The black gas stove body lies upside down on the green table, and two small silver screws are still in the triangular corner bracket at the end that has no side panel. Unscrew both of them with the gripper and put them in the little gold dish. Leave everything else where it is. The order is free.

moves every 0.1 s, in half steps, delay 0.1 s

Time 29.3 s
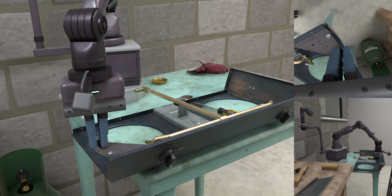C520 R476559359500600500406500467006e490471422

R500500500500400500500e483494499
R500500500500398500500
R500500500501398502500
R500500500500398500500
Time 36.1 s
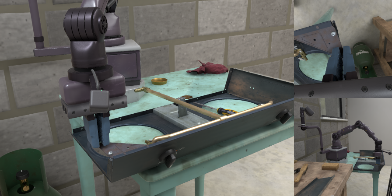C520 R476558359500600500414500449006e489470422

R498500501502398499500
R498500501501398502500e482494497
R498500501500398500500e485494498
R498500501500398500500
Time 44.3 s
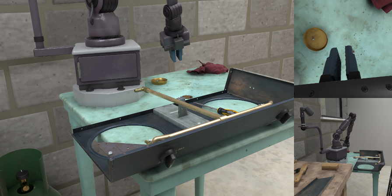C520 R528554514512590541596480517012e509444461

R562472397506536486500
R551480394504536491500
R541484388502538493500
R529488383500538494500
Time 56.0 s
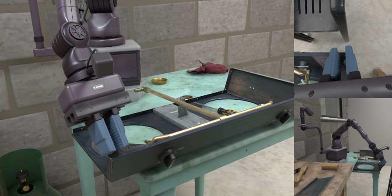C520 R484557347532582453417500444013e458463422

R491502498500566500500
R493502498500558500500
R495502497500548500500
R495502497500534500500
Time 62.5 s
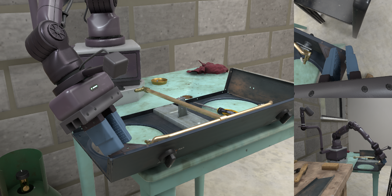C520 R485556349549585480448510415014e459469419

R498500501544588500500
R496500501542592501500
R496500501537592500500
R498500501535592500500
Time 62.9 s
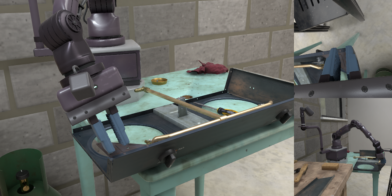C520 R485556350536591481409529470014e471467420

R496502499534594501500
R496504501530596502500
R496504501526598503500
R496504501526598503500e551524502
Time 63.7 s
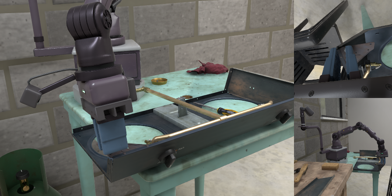C520 R483557350509599490468513594014e491474421

R495504504514588504500
R496504501511572503500
R498504501507552502500
R498502501505534503500
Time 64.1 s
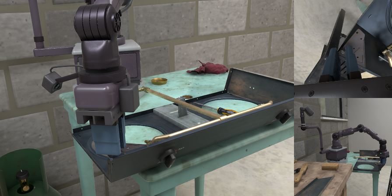C520 R482558350501600498532502595014e494480420

R498500501502520501500
hold
hold
R500504500
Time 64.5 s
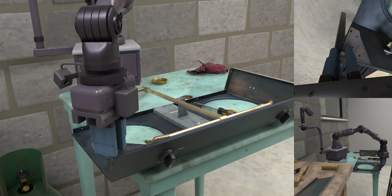C520 R482558351500600500548500588014e495482420

R498506501
R498506501
hold
R500502500
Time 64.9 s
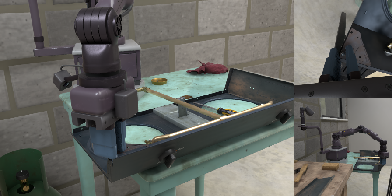C520 R482559351500600500548500588014e495482420

R500500500500500500496
hold
R500500500500500500497
hold
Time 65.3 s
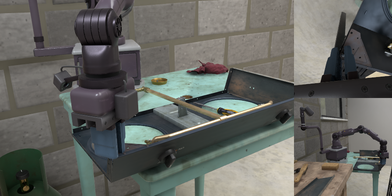C520 R482559351500600500548500588009e495482419

hold
hold
R500500500500490500500
R500500500500474500500
R500500500500452500500
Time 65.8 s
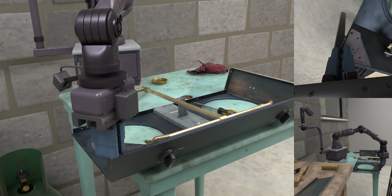C520 R482559351500600500545500589007e494482419

R500500500500434500500e496498499
R500500500500416500500
R500500500500402500500
R500500500500398500500
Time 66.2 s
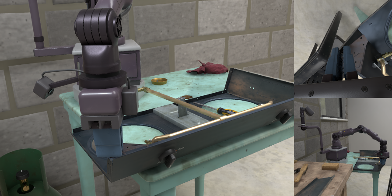C520 R482559351500600500498500600007e493481419

R500500500500398500500
R500500500500398500500
R500500500500398500500
R500500500500396500500e489496499
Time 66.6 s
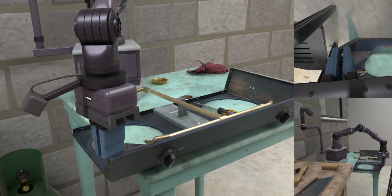C520 R482559351500600500428500569007e490479419

R500500500500396500500
R500500500500398500500
R500500500500398500500
R500500500500398500500
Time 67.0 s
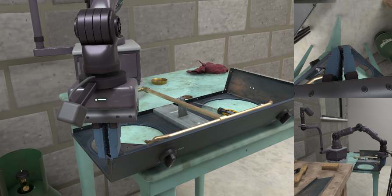C520 R482559351500600500401500488007e485477418

R500500500500398500500
R502500499500398500500
R502500499500398500500
R502500499500398500500
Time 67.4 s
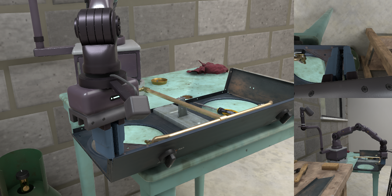C520 R482559351500600500431500427007e482476418

R502500499500396500500
R502500499500396500500e487498498
R502500499499398498500e487498499
R502500499499398498497
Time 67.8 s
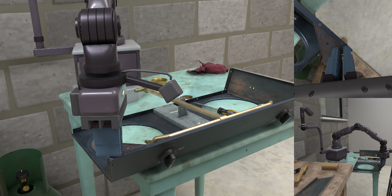C520 R482559351499600500503500400006e478475417

R500500500500400500500
R500500500500410500500
R500500500500424500505
R500500500500444500500
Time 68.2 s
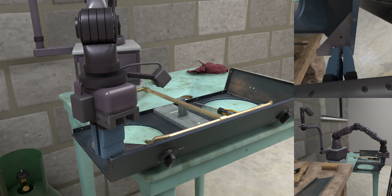C520 R482559351500600500570500429006e474475417

R500500500500466500500
R500500500500484500500
hold
hold
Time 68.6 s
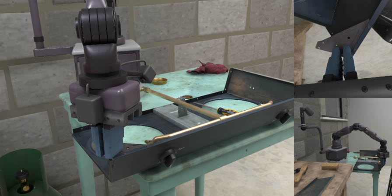C520 R482559351500600500588500453006e473475416

R500500500500512500510
R500500500500526500506
R500500500500548500500
R500500500500568500500
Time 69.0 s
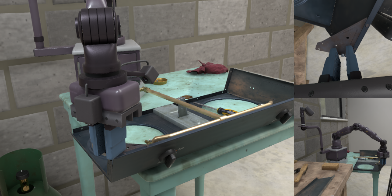C520 R482559351500600500581500441012e474475417

R500500500500586500500
R500500500500598500500
R501500502500602500500
R500500500500604500500e526504503
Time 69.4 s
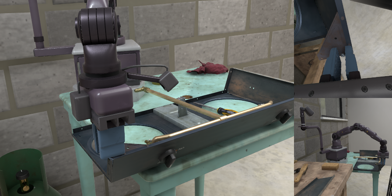C520 R482559351500600500535500406012e476475417

R500500500500604500500
R500500500500602500500
R500502500500602500500
R500502500500604500500
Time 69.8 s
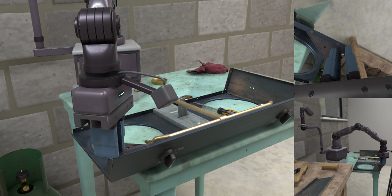C520 R482559351500600500449500414012e482476418

R500500500500604500500
R500500500500604500500
R500500500500604500500
R500500500500604500500
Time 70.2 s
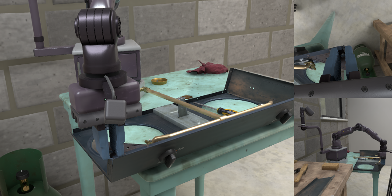C520 R482559351500600500406500467012e485477418

R500500500500602500500
R500500500500602500500e522510504
R500500500500604500500
R500500500500604500500
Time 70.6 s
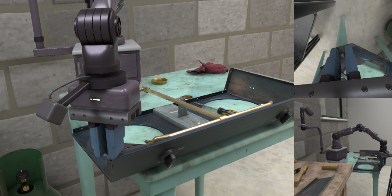C520 R482559351500600500410500544012e489479418

R500500500500604500500
R500500500500604500500
R500500500500602500500
R500500500500602500500
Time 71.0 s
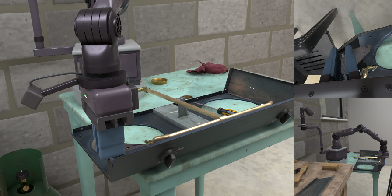C520 R482559351500600500469500595012e492481419

R500502500500604500500
R500502500500604500500e518514503
R500500500498604501500
R500500500500602500500
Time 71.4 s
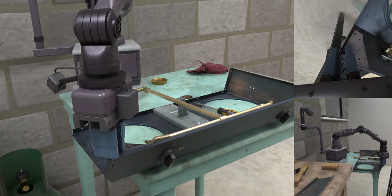C520 R482559351500600500546500589012e495483419

R500500500500592500500
R500500500500576500500
R500500500500554500500
R500500500500532500497
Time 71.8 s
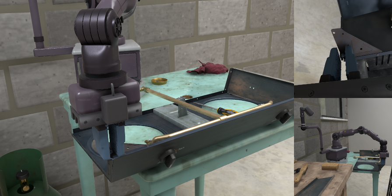C520 R482559351500600500594500534012e497485420

R500500500500506500497
R500500500500480500497
R500500500500452500500
R500500500500432500500
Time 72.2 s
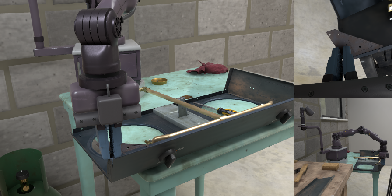C520 R482559351500600500595500532006e497485420

R500500500500414500500e496496499
R500500500500402500500
R500500500500398500500
R500500500500396500500
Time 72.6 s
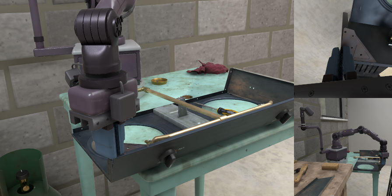C520 R482559351500600500558500582006e495483420

R500500500500396500500
R500500500500396500500
R500500500500396500500
R500500500500398500500e491494498
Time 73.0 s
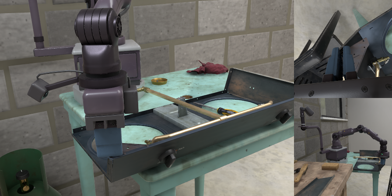C520 R482559351500600500482500598006e492481419

R500500500500398500500
R500500500500396500500
R500500500500396500500
R500500500500396500500
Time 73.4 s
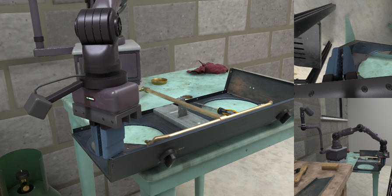C520 R482559351500600500417500556006e489479419

R500500500500396500500
R500500500500396500500
R500500500500396500500
R500500500500396500500e489498497
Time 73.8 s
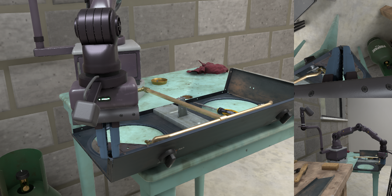C520 R482559351500600500405500470006e484476418

R500500500500398500500
R500500500501398502500
R500500500500396500500
R500500500500396500500
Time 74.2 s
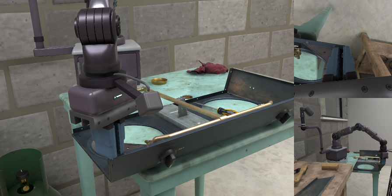C520 R482559351500600500445500416006e482476418

R500500500500396500500
R500500500500396500500
R500500500500398500500
R500500500500400500500
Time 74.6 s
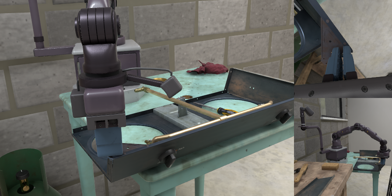C520 R482559351500600500522500403006e477475417

R500500500500408500500
R500500500500422500500
R500500500500444500500
R500500500500466500500
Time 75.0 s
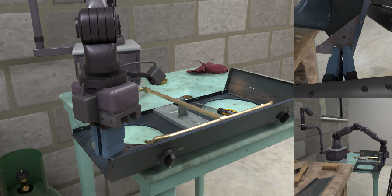C520 R482559351500600500579500439006e473475416

R500500500500484500500
hold
hold
R500500500500512500506
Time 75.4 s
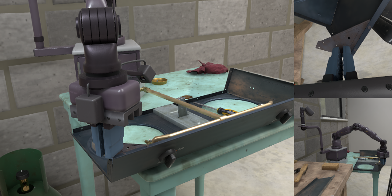C520 R482559351500600500588500453006e472475416

R500500500500528500500e513500501
R500500500500548500500
R502500499500568500500
R500500500500586500500
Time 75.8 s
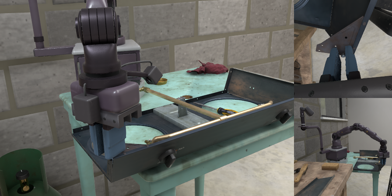C520 R482559351500600500577500436012e474475417

R500500500500598500500
R500500500500602500500
R500500500500602500500
R500500500500604500500
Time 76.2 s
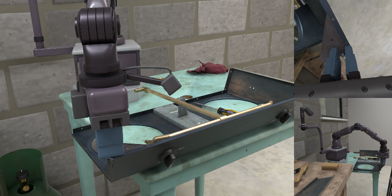C520 R482559351500600500515500401012e478475417

R501502502500604500500
R500502500500604500500
R500500500500604500500e524508504
R500500500500602500500e524508504
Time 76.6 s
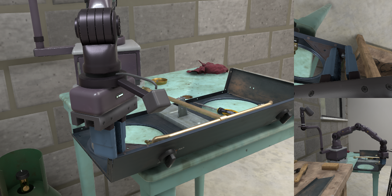C520 R482559351500600500440500420012e482476417

R500500500500602500500e520506503
R500500500500604500500e518506503
R500500500500604500500e518508503
R500500500500602500500
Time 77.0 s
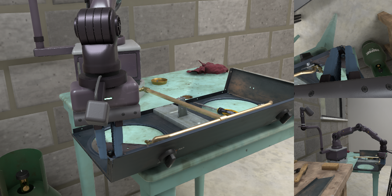C520 R482559351500600500401500487012e486477418

R500500500500602500500
R500500500500604500500
R500500500500604500500
R500500500500604500500
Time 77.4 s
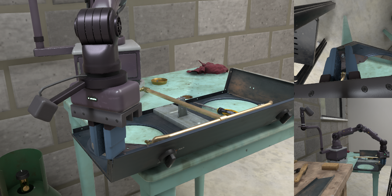C520 R482559351500600500421500561012e490479419

R500502500500604500500
R500500500500604500500
R500500500500602500500
R500500500500602500500e518514503
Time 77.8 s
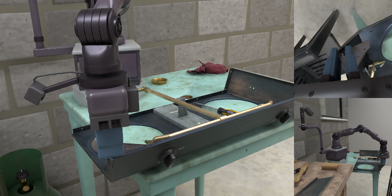C520 R482559351500600500499500600012e493481419

R500500500500604500500
R500500500500604500500
R500502500500602500500
R500500500500592500500
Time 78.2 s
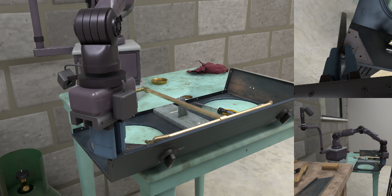C520 R482559351500600500563500578012e495484420

R500500500500578500500
R500500500500554500500
R500500500500532500497
R500500500500506500500
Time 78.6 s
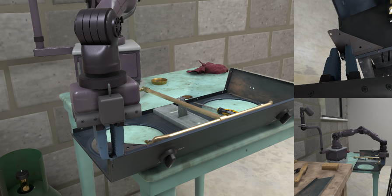C520 R482559351500600500595500530012e497485420

R500500500500480500497
R500500500500452500500
R500500500500432500497e500498500
R500500500500414500500
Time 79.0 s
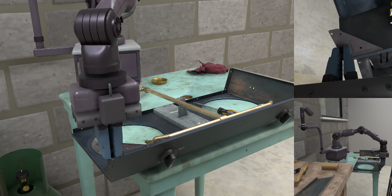C520 R482559351500600500591500542006e496484420

R500500500500402500500
R500500500500398500505
R500500500500396500500
R500500500500396500500
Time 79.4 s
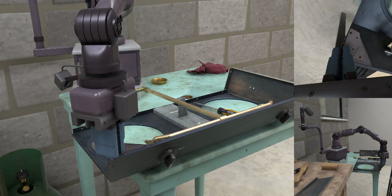C520 R482559351500600500541500591006e495483419

R500500500500396500500
R500500500500396500500
R500500500500396500500e491494498
R500500500500396500500
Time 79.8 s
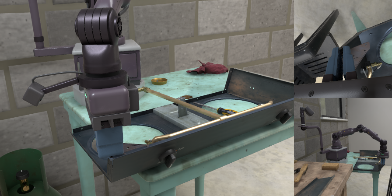C520 R482559351500600500463500593006e492480419

R500500500500396500500
R500500500502398499500
R500500500500398500500
R500500500500396500500
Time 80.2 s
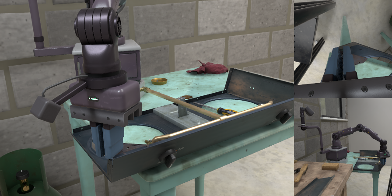C520 R482559351500600500408500539006e489478418

R500500500500396500500
R500500500500396500500
R500500500500396500500e489496499
R500500500500398500500
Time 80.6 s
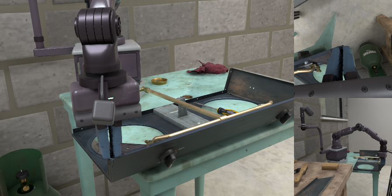C520 R482559351500600500412500452006e484476418

R500500500500398500500
R500500500500396500500
R500500500500396500500
R500500500500396500500
